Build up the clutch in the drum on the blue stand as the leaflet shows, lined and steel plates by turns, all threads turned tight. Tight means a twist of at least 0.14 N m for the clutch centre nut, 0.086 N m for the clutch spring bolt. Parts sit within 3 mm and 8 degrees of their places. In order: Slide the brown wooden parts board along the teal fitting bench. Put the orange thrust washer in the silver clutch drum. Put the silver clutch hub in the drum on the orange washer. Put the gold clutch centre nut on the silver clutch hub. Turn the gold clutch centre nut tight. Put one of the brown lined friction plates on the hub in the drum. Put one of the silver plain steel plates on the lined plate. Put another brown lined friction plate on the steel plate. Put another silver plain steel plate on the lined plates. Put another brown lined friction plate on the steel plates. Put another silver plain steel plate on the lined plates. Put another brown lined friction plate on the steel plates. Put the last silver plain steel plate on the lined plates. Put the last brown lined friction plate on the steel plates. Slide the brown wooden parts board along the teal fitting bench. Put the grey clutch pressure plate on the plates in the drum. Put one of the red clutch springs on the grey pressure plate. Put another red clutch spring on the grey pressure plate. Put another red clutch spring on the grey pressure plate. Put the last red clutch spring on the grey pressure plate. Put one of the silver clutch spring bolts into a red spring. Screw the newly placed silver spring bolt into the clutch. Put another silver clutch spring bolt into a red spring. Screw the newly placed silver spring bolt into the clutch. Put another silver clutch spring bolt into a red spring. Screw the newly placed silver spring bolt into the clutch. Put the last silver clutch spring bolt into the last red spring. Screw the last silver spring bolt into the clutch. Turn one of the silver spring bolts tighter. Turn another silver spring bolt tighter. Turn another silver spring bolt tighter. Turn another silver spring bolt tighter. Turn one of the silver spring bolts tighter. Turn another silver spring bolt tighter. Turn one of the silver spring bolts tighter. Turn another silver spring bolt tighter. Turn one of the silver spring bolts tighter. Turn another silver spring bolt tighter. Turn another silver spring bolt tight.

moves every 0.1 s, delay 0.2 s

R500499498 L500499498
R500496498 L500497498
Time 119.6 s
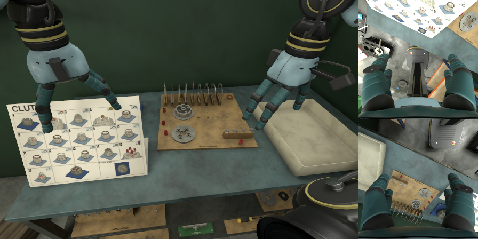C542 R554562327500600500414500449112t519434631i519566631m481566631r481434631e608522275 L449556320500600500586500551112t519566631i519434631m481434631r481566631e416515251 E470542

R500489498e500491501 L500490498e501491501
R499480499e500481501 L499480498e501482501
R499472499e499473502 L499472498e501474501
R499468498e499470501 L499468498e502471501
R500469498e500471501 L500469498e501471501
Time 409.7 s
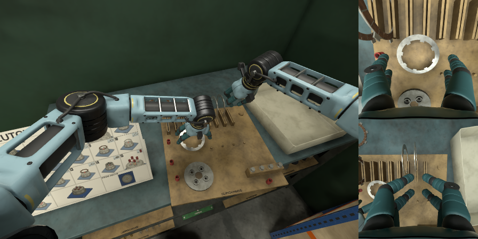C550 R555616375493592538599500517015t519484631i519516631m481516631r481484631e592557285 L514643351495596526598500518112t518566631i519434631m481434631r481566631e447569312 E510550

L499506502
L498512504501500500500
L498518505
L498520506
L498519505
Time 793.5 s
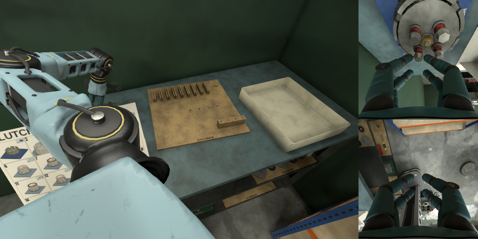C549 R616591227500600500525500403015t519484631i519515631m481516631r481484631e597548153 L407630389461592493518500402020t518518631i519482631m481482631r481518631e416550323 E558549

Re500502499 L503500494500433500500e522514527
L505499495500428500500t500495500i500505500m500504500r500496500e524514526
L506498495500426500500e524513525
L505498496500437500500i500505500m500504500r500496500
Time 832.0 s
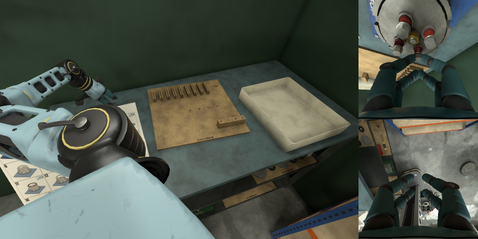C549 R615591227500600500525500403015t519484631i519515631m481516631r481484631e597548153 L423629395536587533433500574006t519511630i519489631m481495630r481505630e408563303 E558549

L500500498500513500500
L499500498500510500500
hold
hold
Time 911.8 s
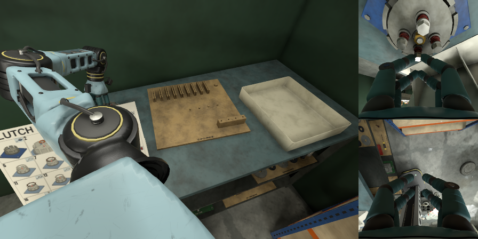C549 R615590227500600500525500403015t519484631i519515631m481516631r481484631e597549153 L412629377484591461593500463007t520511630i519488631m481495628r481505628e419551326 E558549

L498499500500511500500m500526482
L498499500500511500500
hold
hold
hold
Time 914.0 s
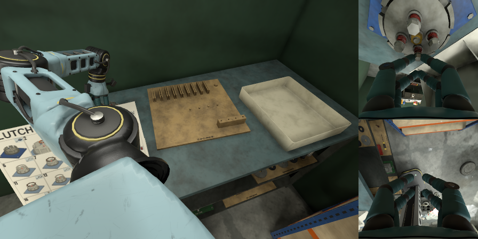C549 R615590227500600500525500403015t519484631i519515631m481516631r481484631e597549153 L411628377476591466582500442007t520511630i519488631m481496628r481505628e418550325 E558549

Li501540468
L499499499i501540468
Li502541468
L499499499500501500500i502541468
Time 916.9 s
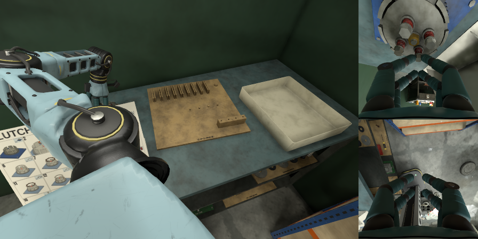C549 R615590226500600500525500403015t519484631i519515631m481516631r481484631e597549153 L411628378470591471569500428013t519515630i519486629m481491628r481510628e416550323 E558549

L508476502501500498500t499506500i500494500m500491501r500508501
L523468506505500494500t499517501i500482501m500482502r500517502
L538465510509500490500t500515501i500484501m500482502r500517502
L551466515513500487500t500509501i500489502r500513502e495500492
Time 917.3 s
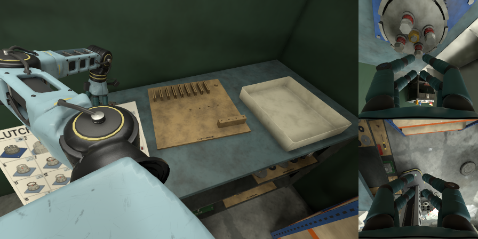C549 R616590227500600500525500403015t519484631i519515631m481516631r481484631e597549153 L412624378471591472569500428017t519518630i519484629m481487629r481514629e416549321 E558549

L558468518515500485500i500495501m500493501r500508501e496504494
L562470519515500484500m500496501e498506497
L561472519515500483500e499506499
L553476516513500485500t500501500e500508501
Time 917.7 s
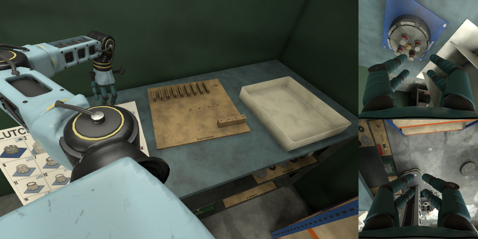C549 R616590227500600500525500403015t519484631i519515631m481516631r481484631e597549154 L427614383483597484569501428043t519530631i519470631m481471631r481529631e414549320 E558549

L543480512511500488500
L528487507507500492500
L515492503504499495500
L506496501
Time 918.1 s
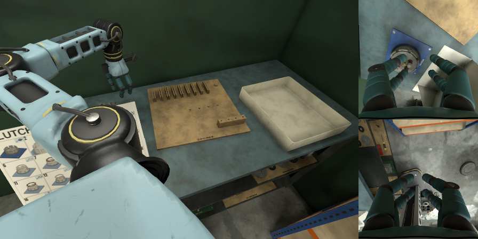C549 R615590227500600500525500403015t519484631i519515631m481516631r481484631e597549153 L443608389497600498569500428044t519531631i519470631m481470631r481530631e414551320 E558549

hold
hold
hold
hold
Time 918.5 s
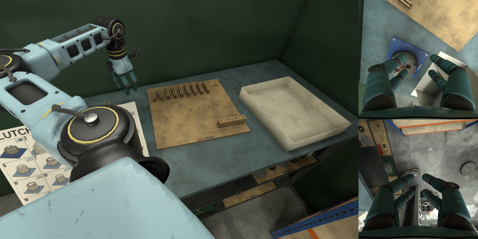C549 R615590227500600500525500403015t519484631i519515631m481516631r481484631e597549153 L446606390500600500570500428045t519531631i519470631m481470631r481530631e414551320 E558549

hold
hold
hold
hold
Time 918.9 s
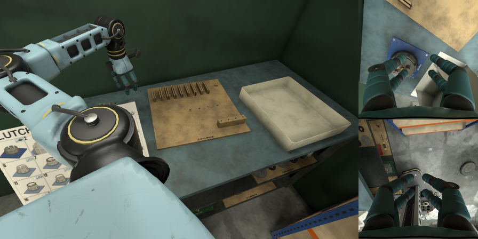C549 R615590227500600500525500403015t519484631i519515631m481516631r481484631e597549153 L446606390500600500570500428045t519531631i519470631m481470631r481530631e414551320 E558549

hold
hold
hold
hold
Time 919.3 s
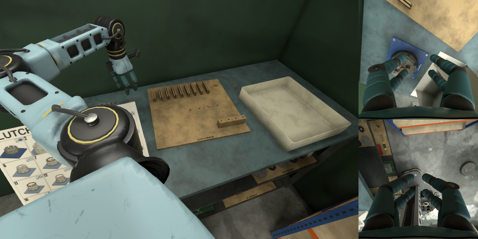C549 R615590227500600500525500403015t519484631i519515631m481516631r481484631e597549153 L446606390500600500570500428045t519531631i519470631m481470631r481530631e414551320 E558549

done
